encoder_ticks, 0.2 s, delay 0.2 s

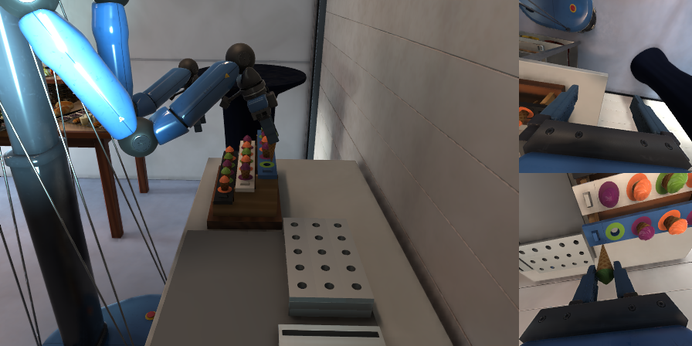R joints -26 21 108 -11 -108 21, 561 -26 277, 39 -1 -92, 0 100 -1, 31. L joints 53 -9 124 7 -109 -50, 283 442 147, 15 1 -99, 0 100 1, 94. Torso joints 831. Base. Camera 531 -1005 638, 0 90 -44, 100 1 1
1754,2292,3272,1927,821,2282,31,2651,1941,3455,2126,810,1473,94,831,0,0,2048

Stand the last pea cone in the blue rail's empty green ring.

1707,2287,3246,1914,843,2328,30,2650,1941,3456,2126,809,1474,94,831,0,0,2048
